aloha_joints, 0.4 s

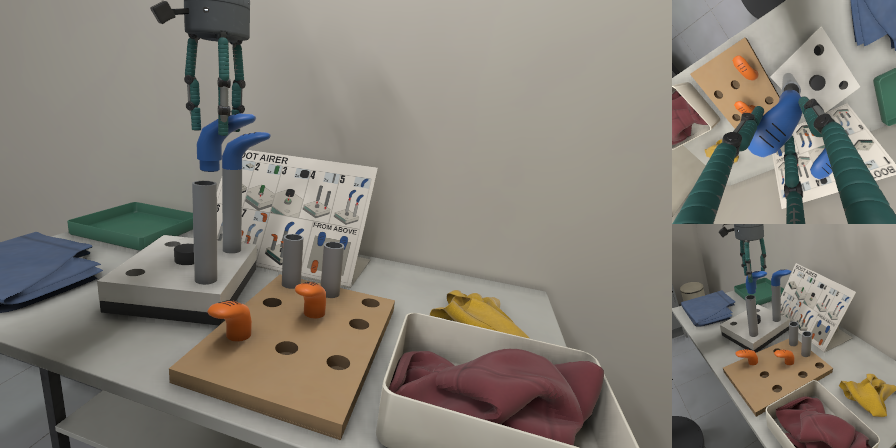R joints 44 -34 26 83 -24 84 -49, 559 -169 364, 1 0 -100, -26 97 0, 61. Torso joints 900. Base. Camera -56 -584 430, 91 28 -30, 32 -94 8
[0.760, -0.601, 0.451, 1.446, -0.422, 1.470, -0.847, 0.48, 0.900, 0.000, 0.000, 0.000]

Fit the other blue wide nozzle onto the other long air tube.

[0.757, -0.619, 0.435, 1.480, -0.414, 1.455, -0.822, 0.41, 0.900, 0.000, 0.000, 0.000]
